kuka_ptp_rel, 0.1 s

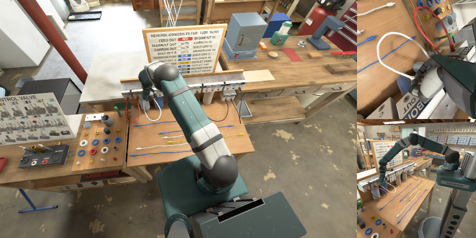R joints -13 63 69 35 -78, 688 117 201, 19 -56 -81, 11 83 -55, 2, tips 19 34 107, 18 57 108, 7 45 63. Torso joints 843. Base. Head -18 58. Camera 5 152 980, 50 -16 -85, -31 -95 0

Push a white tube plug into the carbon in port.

PTP_REL {A1 0.00, A2 0.40, A3 -0.84, A4 0.44, A5 0.00}
GRIP(0.4)
SET_thumb({thumb_x 0.8, thumb_y 2.0, thumb_z -1.0})
SET_index({index_x 1.0, index_y -1.9, index_z -1.0})
